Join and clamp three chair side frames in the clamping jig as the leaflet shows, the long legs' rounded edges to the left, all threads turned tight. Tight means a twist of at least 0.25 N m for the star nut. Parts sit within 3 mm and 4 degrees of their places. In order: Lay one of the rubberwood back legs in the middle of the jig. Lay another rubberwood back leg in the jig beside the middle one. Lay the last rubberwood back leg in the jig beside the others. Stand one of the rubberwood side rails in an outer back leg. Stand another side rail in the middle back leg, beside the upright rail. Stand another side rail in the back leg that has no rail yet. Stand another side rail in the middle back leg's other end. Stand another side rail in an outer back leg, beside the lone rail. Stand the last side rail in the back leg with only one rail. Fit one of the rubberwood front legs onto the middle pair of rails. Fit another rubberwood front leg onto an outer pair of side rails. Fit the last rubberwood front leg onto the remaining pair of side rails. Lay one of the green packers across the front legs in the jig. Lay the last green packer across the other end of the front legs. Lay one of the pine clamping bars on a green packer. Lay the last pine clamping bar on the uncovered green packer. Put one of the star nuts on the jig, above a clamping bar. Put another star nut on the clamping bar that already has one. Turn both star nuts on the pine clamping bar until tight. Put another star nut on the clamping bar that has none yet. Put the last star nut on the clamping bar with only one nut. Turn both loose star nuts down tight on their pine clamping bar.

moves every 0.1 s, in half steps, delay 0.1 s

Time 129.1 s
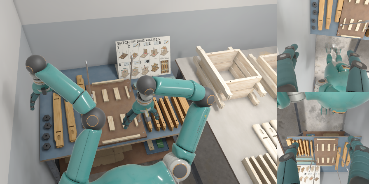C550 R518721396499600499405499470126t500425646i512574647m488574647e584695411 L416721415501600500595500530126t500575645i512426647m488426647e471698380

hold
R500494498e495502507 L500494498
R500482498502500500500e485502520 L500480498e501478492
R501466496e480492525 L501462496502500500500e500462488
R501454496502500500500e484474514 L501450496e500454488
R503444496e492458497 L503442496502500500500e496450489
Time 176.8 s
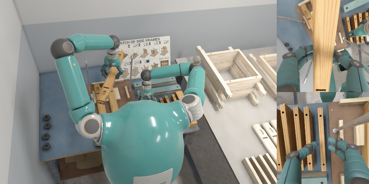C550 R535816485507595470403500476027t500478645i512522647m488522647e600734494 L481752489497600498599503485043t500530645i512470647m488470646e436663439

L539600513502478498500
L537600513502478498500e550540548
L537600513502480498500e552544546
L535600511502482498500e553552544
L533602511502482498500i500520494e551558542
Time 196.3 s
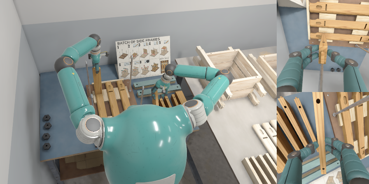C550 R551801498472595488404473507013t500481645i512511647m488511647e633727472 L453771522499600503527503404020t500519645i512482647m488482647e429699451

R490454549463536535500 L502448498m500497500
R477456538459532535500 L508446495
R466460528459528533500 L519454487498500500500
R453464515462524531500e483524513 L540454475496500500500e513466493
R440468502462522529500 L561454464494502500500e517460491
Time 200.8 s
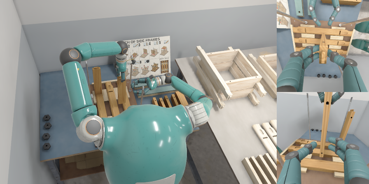C550 R515792503407520468465483592029t500476645i512522647m488522647e617773465 L493763497503600501527500404013t500516645i512486646m488486646e438683449

R533498486561468460500e524420534 L482490527500500502500
R533498482559466460500e520424530 L470490546
R538502479557464460500e516428525 L459492561502502502500
R544508473555462460500 L453502571502502502500
R554508470553460458500 L450508574
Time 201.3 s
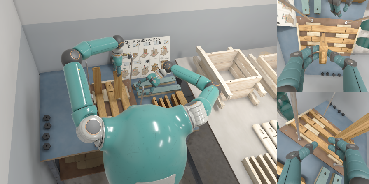C550 R525793498435568468429459557027t500477645i512521647m488521647e623753473 L486761509501600501526501404013t500516645i512486646m488486646e438686451

R569520465551460460500 L452518573
R579530462549460462500 L457518565502502502500
R587542464545456461500 L468514550
R586552472541452461500 L480510533
R576558482533452462500 L489506519
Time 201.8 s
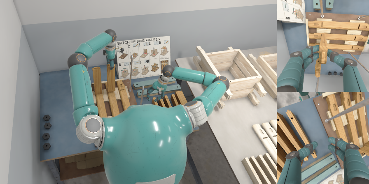C550 R546802490475596489403476506027t500477645i512521647m488521647e631740472 L475765525501600502525501403013t500516645i512486646m488486646e443697456

R561558489525456464500 L493504512
R538554495516470473500 L498500506
R516548499507486486500
R506530500
R502510500500498498500
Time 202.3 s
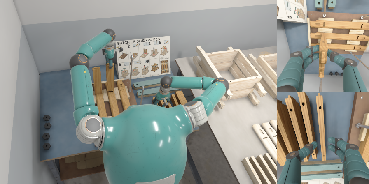C550 R558816488499600501403499476027t500477645i512521647m488521647e631743472 L473766527500600502525502403013t500516645i512486646m488486646e444699458

hold
hold
R498518498498500500500 L500508504498500500500
R498536498 L498514506
R498544500 L500514504
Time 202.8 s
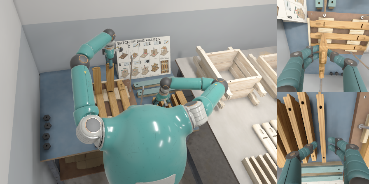C550 R558820487500600500403500475027t500477645i512521647m488521647e630745471 L473767528500600501525501403013t500516645i512486646m488486646e445701458

R498540502500500500500 L500506502
R500538500 L500506500
R500534498t500504500i500495500m500495500 L500510500
R500522500t500505500i500494500 L500510498
Ri500494500m500495500 L500508498e502498502
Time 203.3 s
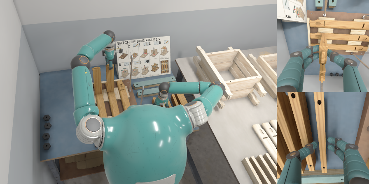C550 R558829487500600500403500475023t500479645i512519647m488519647e628749471 L473770528500600501525501403013t500516645i512486646m488486646e445702459

R500502500t500505500i500494500m500494500 L500504500e504496500
R500502500t500502500i500494500m500495500
Rt500499500i500499500m500497500
Rt500509496i500493497m500494497
Rt500518492i500487494m500488494
Rt500525488i500482491m500483492
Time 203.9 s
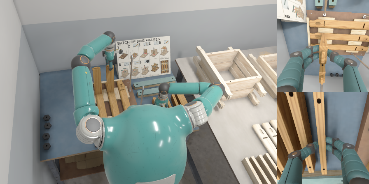C550 R558830487500600500403500475014t500482645i512514647m488514646e628750471 L473771528500600501525501403013t500516645i512486646m488486646e446702459

hold
Rt500523489 L500502500
R500496500 L500506500
R500478500 L500508500
R500456500 L500506500t500484493i500513495m500513495
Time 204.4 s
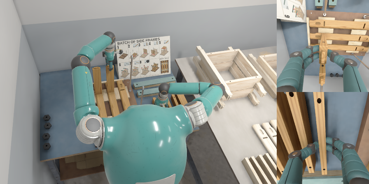C550 R558829487500600500403500475013t500483645i512513646m488514646e628750471 L473771528500600501525501403013t500516645i512486646m488486646e446702459

R500436500e507460509 Lt500494498i500505498m500505498
R500424502498502502500 L500502498t500501500i500499500m500499500
R497424512489506509500 L498500500t500502500i500498500m500498500
R492434521478512520500 Lt500503500i500497500m500497500
R489442533468522530500 L500498500t500504500i500496500m500496500
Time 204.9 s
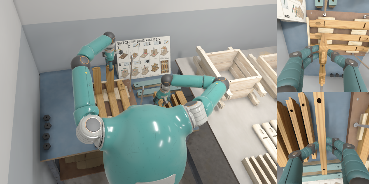C550 R558812489495600495402494479013t500483645i512513646m488514646e631741472 L473771528500600501525501403017t500518645i512484646m488484647e445702459

R489450541457528537500 L502492500t500506500i500494500m500494500
R489456541453532537500 L500470500t500504500
R489460539451536532500 L502450498
R492464531450538526500 L505444490500500498500m500498500
R494466526448538520500 L511450481502500496500
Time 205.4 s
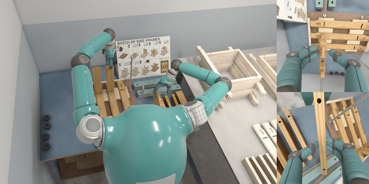C550 R554799499460584464408463516013t500483645i512513646m488514646e633739470 L473764528501600502525501403029t500524645i512478646m488478647e446700458

R491464519447538514500 L523448464506498494500e466446469
R487466515449536508500 L536446445511498491500e455436459
R475468514457534507500 L545454429509500487500e447444454
R457472517467532508500 L550464422505502482500e451458458
R432478521473532512500 L550476422499502480500e459472465
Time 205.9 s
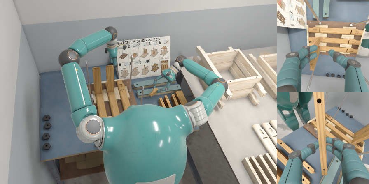C550 R549790503436559451426471561013t500483645i512513646m488514646e630743472 L482751515509599508526506404029t500524645i512478646m488477647e436686449

R410476527479534518500 L546476427495502482500
R398484524482534523500 L539482441495502486500
R396494518482534525500e472546504 L529490456497502490500
R399504505478534526500e476554494 L516494475496500494500
R405512489472532530500
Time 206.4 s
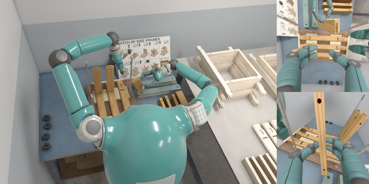C550 R521786509412534466457476587013t500483645i512513646m488514646e621755474 L493746498522597506525500403029t500524645i512478646m488477647e428681442

R412522471464528531500e465600463
R419530462458520531500e452616448
R435530461462512525500e451598452 L500500500
R452524468473506518500e459568463
R475512482485502509500e476536478
